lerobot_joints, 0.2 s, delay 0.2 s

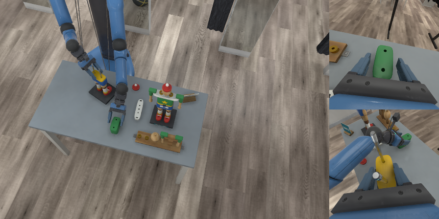R joints -37 29 96 22 -84 154, 532 225 230, 27 67 -70, 93 -37 0, 51. L joints 20 29 59 27 -37 147, 757 400 65, 83 1 -56, 2 -100 0, 74. Torso joints 593. Base. Camera 1364 791 1637, -44 -6 -89, -24 97 5
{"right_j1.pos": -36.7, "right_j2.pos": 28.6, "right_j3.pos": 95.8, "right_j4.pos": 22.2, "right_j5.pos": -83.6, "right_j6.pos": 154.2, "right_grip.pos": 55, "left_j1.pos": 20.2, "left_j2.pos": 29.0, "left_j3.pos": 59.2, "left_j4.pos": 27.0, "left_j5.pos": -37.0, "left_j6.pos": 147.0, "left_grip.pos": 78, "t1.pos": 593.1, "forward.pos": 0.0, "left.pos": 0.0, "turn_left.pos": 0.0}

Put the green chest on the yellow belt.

{"right_j1.pos": -36.7, "right_j2.pos": 28.6, "right_j3.pos": 95.8, "right_j4.pos": 22.2, "right_j5.pos": -83.6, "right_j6.pos": 154.2, "right_grip.pos": 44, "left_j1.pos": 20.2, "left_j2.pos": 29.9, "left_j3.pos": 53.4, "left_j4.pos": 30.3, "left_j5.pos": -32.7, "left_j6.pos": 142.9, "left_grip.pos": 78, "t1.pos": 593.1, "forward.pos": 0.0, "left.pos": 0.0, "turn_left.pos": 0.0}
